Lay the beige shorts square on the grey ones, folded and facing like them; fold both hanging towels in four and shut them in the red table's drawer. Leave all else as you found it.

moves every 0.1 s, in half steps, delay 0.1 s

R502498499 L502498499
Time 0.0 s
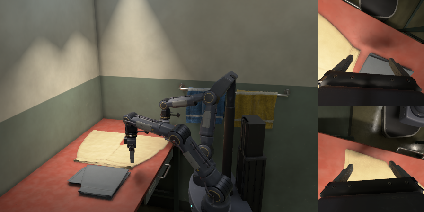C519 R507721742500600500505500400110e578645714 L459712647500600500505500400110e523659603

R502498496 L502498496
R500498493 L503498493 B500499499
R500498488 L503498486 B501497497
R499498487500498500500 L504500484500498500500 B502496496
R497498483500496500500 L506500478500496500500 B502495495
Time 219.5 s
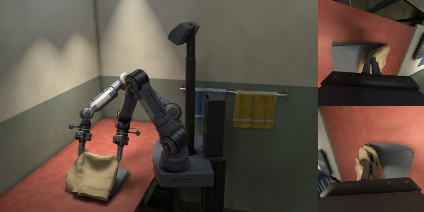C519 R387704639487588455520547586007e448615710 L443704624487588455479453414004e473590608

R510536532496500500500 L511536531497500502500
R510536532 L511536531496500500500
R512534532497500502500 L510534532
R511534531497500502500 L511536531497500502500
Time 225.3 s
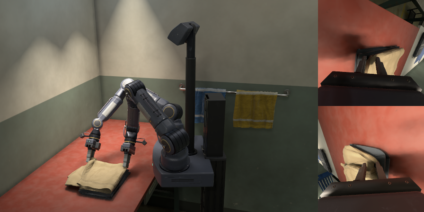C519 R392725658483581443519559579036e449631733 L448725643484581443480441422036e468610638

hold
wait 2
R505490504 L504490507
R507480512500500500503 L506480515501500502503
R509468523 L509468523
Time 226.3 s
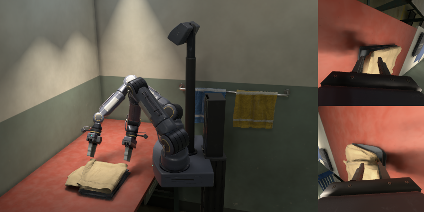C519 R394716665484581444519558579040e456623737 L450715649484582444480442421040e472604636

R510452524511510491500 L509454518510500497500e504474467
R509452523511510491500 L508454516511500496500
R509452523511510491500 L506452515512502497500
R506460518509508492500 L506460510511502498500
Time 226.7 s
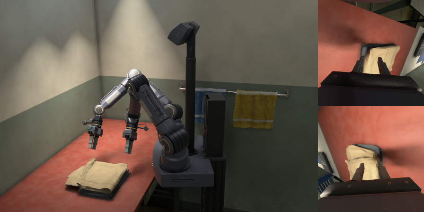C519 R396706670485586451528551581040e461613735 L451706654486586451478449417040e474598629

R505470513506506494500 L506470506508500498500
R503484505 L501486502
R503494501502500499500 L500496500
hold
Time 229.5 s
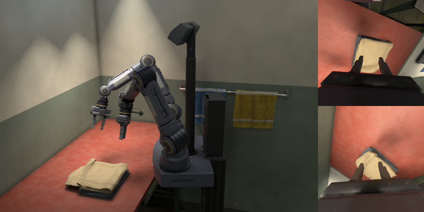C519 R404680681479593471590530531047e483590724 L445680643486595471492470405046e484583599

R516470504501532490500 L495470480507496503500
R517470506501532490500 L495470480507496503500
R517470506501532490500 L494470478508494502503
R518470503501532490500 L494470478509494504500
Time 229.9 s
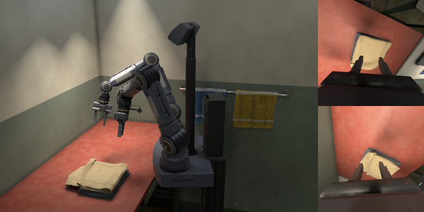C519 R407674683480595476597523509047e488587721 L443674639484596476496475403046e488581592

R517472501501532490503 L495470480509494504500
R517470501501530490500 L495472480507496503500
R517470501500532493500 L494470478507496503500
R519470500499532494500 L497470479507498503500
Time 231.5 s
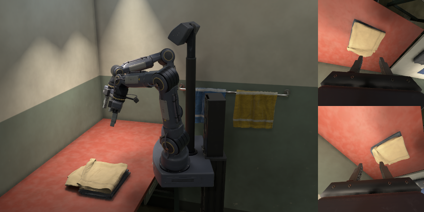C519 R422649681469594487562510422050e511581720 L437649620472596492501491400049e508580570

R523470488496532500500 L496472474503502505500
R524470486494532501500 L498472473504502507500
R524472486494534501500 L499472475504500507500
R524472486494534501500 L499472475503500505500
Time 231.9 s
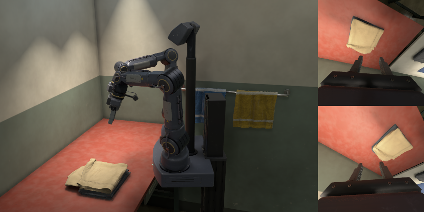C519 R426643678466594492542507409050e515581721 L436643615468595495500495400049e514580566

R526472485494534501500 L496470474503500505500
R526472485494532501500 L496472474505500504500
R526472485494532501500 L498472473505502504500
R525472483494532501500 L500472472503502505500
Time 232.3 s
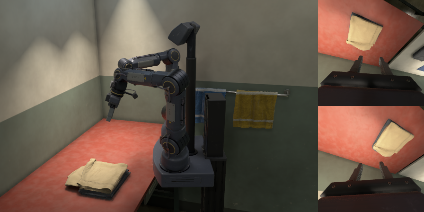C519 R431638675463593496518503402050e517581722 L435638609465594498500498400049e518581563

R522478487497528502500 L500478477503500505500
R517484490497520502500 L500484484
R510492497498510501500 L500490493501500502500
R503496498
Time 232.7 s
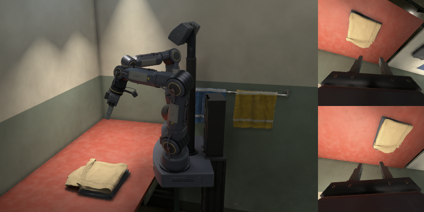C519 R435634672462592500500500400050e518581722 L435633605463593500500500400049e521582561

hold
hold
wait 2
R501500502
R502500503
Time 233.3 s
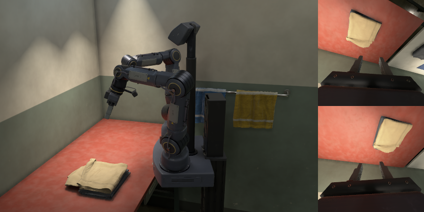C519 R435633672462593500500500400050e517581722 L435633605463593500500500400049e521582561

hold
hold
hold
B500500499
B500499495
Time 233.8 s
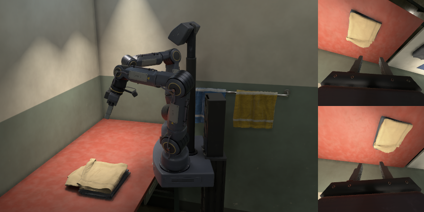C519 R435634673462593500500500400050e518581722 L435633605463593500500500400049e521582561

B500498489
B500496482
B501495476
B501495470
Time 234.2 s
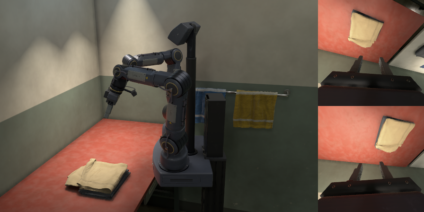C519 R437634679462593502495500400050e521581724 L433633611463593502495500400049e517582563

B501494465
B500492460
B500491454
B501491449
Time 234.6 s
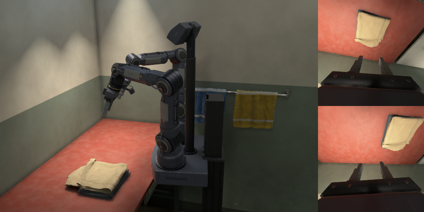C519 R441634693463593507483500401050e531581728 L430633626463593506483500401049e508582569

B501490445
B501489440
B501488435
B501487431
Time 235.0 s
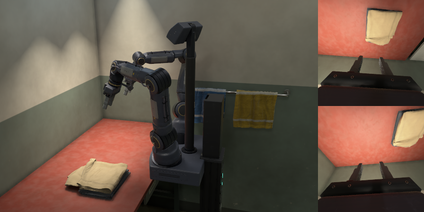C519 R451634713464593513466500406050e546581732 L428633649465593513466500406049e495582579

B500486428
B500486425
B501486422
B501485419
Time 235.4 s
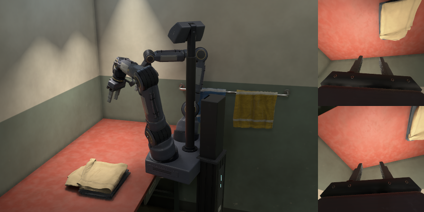C519 R469634735468593521446500416050e565581732 L432633678469593520446500416049e482582595

B501484417
B501484414
B501484413
B500484413
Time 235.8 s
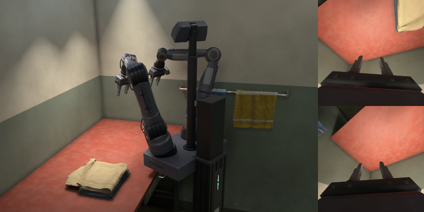C519 R494634755474593528427500432050e587581728 L444633709475593527427500432049e471582616

B500484414
B501484414
B501484413
B501483412
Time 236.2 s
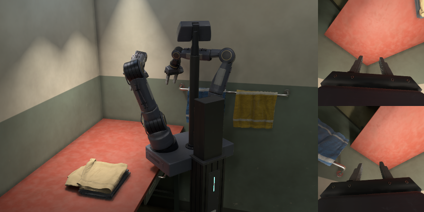C519 R524634768482593534412500453050e607581718 L464633736482593533412500453049e466582639

B501484415
B501485418
B500485420
B500485421
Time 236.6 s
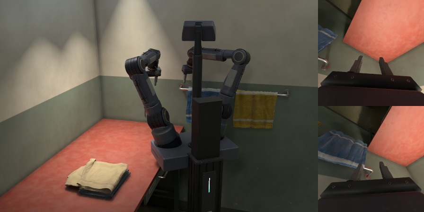C519 R555634773491593537403500476050e623581704 L489633757491593536403500476049e468582662

B501486425
B501486427
B501487432
B501488436
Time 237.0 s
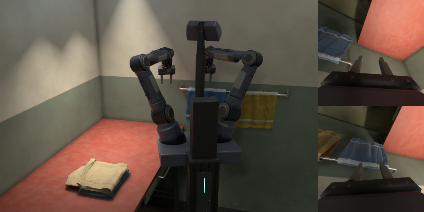C519 R583634771499593538400500498050e634581689 L515633769499593537400500498049e473582682

B501489441
B500490445
B500491449
B501492454
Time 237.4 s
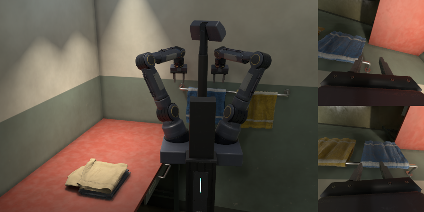C519 R603634765506593537401500514050e640581676 L536633775505593537401500515049e480582695

B501492461
B501493465
B500495471
B500496477
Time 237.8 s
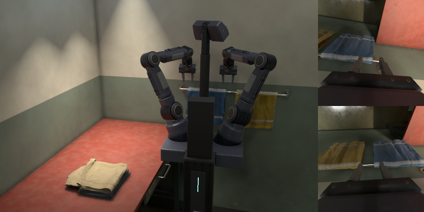C519 R616634759510593537403500525050e643581667 L550633776509593536403500525049e486582703

B500497484
B500498489
hold
hold
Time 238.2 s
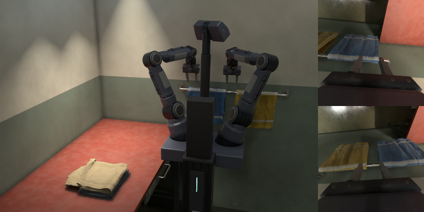C519 R620634757511593536404500528050e644581664 L555633776510593536404500528049e488582706

hold
hold
hold
R499504505506500499500 L496504505506500499500
R496512512514500496500 L492512514514500496500
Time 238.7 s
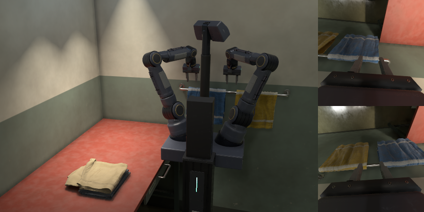C519 R619634757511592537404500528050e644581664 L555633777511593536404500528049e488582705

R492520521522500494500 L487520522522500494500
R489524528527500491497 L484524528527500491500
R490524529528500493500 L483526531530498491500
R489526532530500491500 L483526531530498491497
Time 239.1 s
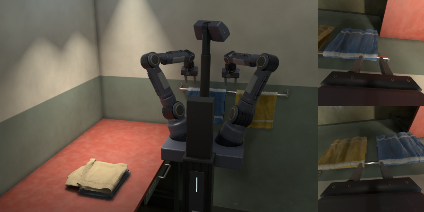C519 R618638763516584551404501528050e644581663 L552638782515585551404500528049e484584700

R490526529530500491500 L485526530530500491500
R490526529530498491500 L483526531530500491500
R490524529530498491500 L483524531530500491500
R489524528530498491500 L484522528530500491500
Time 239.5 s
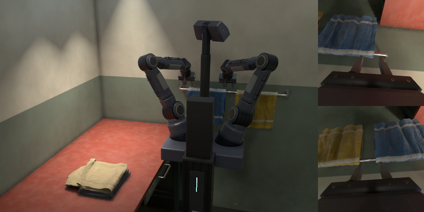C519 R616644770520570568404500528047e643581667 L548644789519570568404500527046e482585696

R488518523525500495500 L487518522524500493500
R493512516519500496500 L492514514518500494500
R498506508
hold
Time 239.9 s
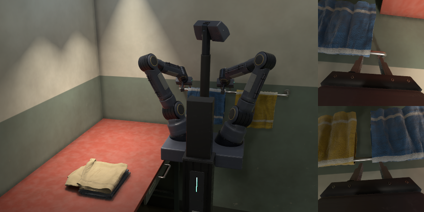C519 R614648774523558578404500527047e642580672 L546648794523558578404500527046e483584695

hold
hold
hold
hold
R500500504498500501500 L503500505498502501500
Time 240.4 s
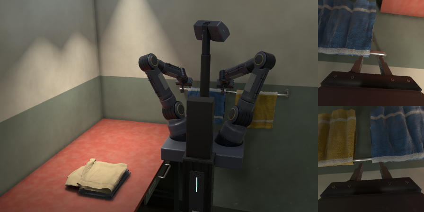C519 R614648774523558579404500528047e642580672 L546648794522558579404500527046e483584695

R501500509495498503500 L508502509494502501500
R501504518490498506500 L511504514489502502500
R502506520485496506500 L512506516485502502500
R503508521484496508500 L513508518482504501500
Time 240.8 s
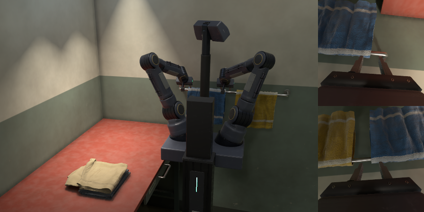C519 R614649778519564575403499526047e642580674 L548649797523564574404501529046e485583700

R502508520486496508500 L512510516484504500500
R502510520488498507500 L509510515487502501500
R503510517491498505500 L509510515489502502500
R505514516495498503500 L508512516
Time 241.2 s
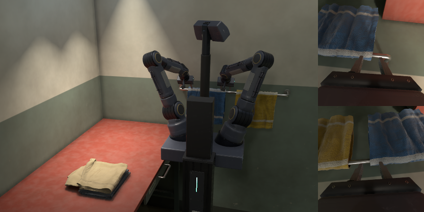C519 R615651783514571569403496524047e642580679 L550651801524571566405504531046e489582706

R504516514 L504514514
R503516510 L502514511500500500500
R501510506 L501512506
L501506502
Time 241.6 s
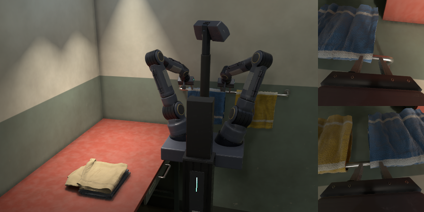C519 R615654785514572568403496524047e642581682 L551654804524572565405504531046e492581709

R502500499
hold
hold
hold
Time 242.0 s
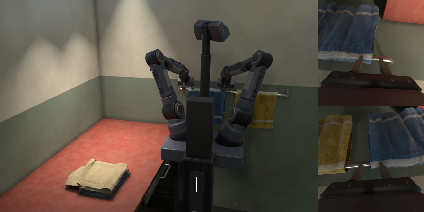C519 R615654785514572568403496524047e642581683 L551655804524572565405504531046e492581710

hold
hold
L501498497
hold
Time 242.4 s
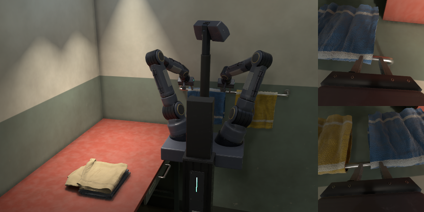C519 R615654785514572568403496524047e642581683 L551654804524572565405504531046e492581710

hold
L502500499
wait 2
R500502500
L500502500
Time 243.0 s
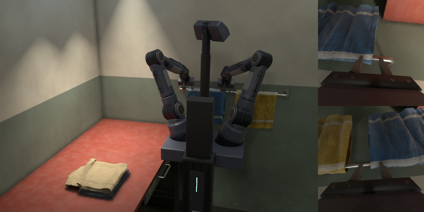C519 R615654785514572568403496524047e642581683 L551655804524572565405504531046e492581710

hold
hold
hold
R498502501500500500494 L502500499500500500495
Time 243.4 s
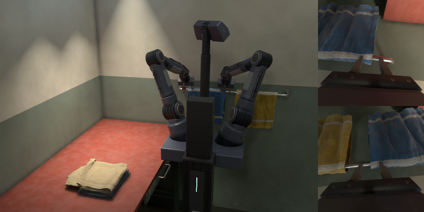C519 R615654785514572568403496524047e642581683 L551655804524572565405504531046e492581710

R497502502500500500489 L504500500500500500490
R495502503 L506500499
R492502502500500500483 L506500499500500500485
L503500498
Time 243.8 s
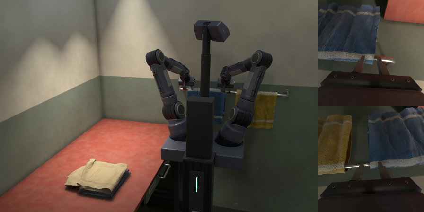C519 R614655786514571568403496524030e642581684 L553655804525572565405504531031e492581710

R497502502500500500495 L503500498500500500494
R495502503 L506500499
R495502503500500500494 L506500499501500502495
R494502501 L506500499
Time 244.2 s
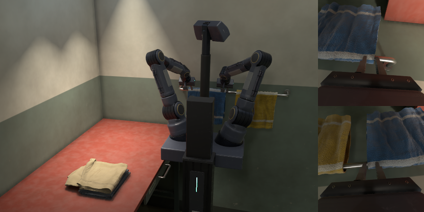C519 R614655786514571569403496524020e642581684 L553655803524572565405504531020e493581711

R495502503500500500495 L506500499500500500494
R495502503 L506500499
R495500503498500501495 L504500500500498500495
R495502503 L506500499
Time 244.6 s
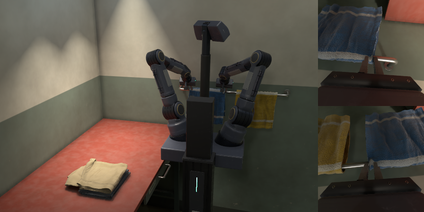C519 R613654786514572568403496524010e641581685 L554655803524572566405504531010e493581711

R495502503500500500497 L506500499500500500497
R494502501 L506500499
R495502503 L504500500
R495502503 L504500500
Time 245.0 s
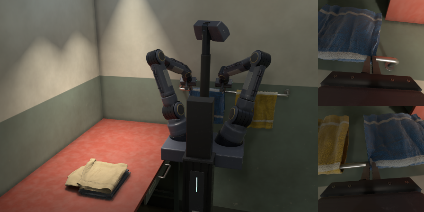C519 R611654786514572568403496524006e641581686 L556654802524572566405504531004e493581711

R495502503 L504502500
R497502502 L504502500
R498502501
hold
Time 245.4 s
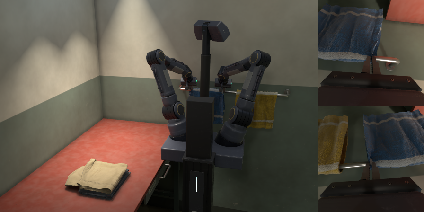C519 R611654787514572568403496524006e641581686 L556654802524572566405504531004e493581712

hold
hold
hold
hold
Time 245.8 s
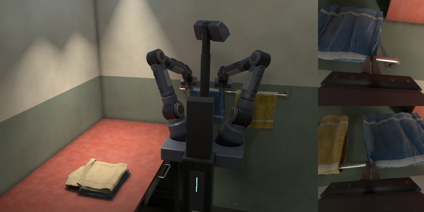C519 R611654787514572568403496524006e641581686 L556654802524572566405504531004e493581712

hold
hold
R497490495497500499500 L499490494498498501500
R497476488496502498500 L497476488498498504500
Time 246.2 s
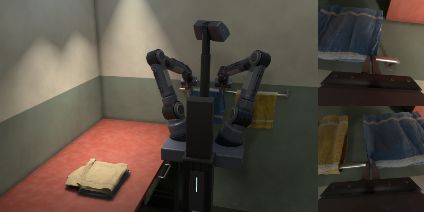C519 R611654786514572568403496524005e641581686 L556654802523572565405504530004e493581711

R495458480495504496495 L495456480497496507500
R495444475494506494500 L493444476497494507500
R495438480492504498500 L493438481494496506500
R497434488491502501500 L495434487493498504500
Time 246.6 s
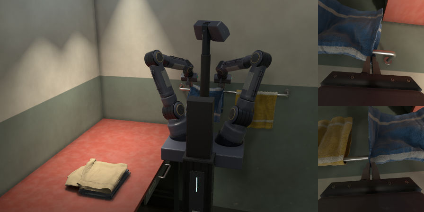C519 R610643783518575564404500528004e641580682 L555643798518575564404500527004e490581707

R500434493492500502500 L498432492492500502500
R499432491492500502500 L498432492492500502500
R499430491492500502500 L497430495492500502500
R500428493492500502500 L497430495492500502500
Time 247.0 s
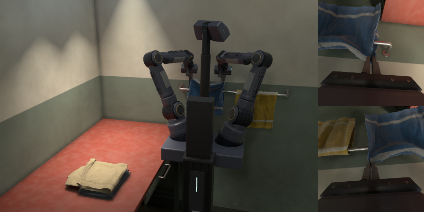C519 R610629781517579559404500528003e641580680 L554629797517579559404500527004e489582707

R500434493494500501500 L497434495492500502500
R500436493492500502500 L498434492492500502500
R499442491492500502500 L497440490492500502500
R500448488492500502500 L495448491492500502500
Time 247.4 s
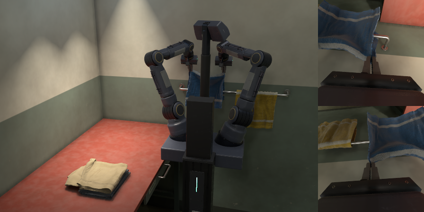C519 R610616780515583554404500527003e640580682 L554615796516583554404500528004e491581709

R498454480491500501500 L492454484492500502500
R495458473491500501500 L491458473490500503500
R490462460490500503500 L487462459490500503500
R487464447490500503500 L485466448490500503500
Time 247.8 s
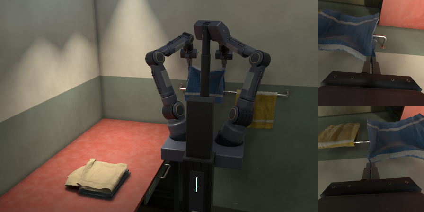C519 R609607775513586548404500527003e639580683 L552607791514587548404500528004e492581709

R484468435489500502500 L481468437490500503500
R483472429489502502500 L478472432490498503500
R486480438490502503500 L480478440492498502500
R489486455494500501500 L487486454494500501500
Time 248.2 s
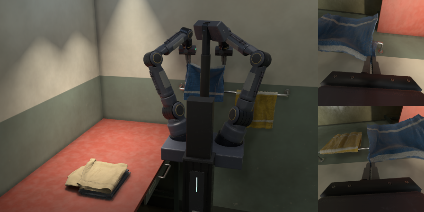C519 R605601762512590542404500528003e640580678 L547601778512590543404500527004e488582706

R495494475 L495494475
R497498490498500501500 L498498492498500501500
hold
hold
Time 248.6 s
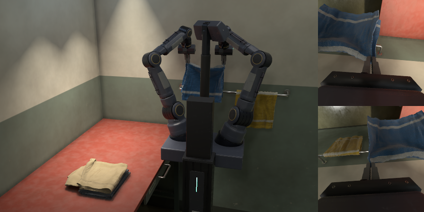C519 R604600759511591541404500527003e640580678 L547600776511591541404500527004e488582705

hold
hold
hold
hold
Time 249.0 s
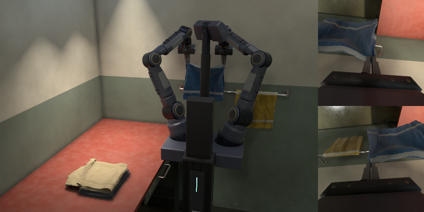C519 R605600759511591541404500528003e640580678 L547600776511591541404500527004e488582705

hold
hold
hold
hold
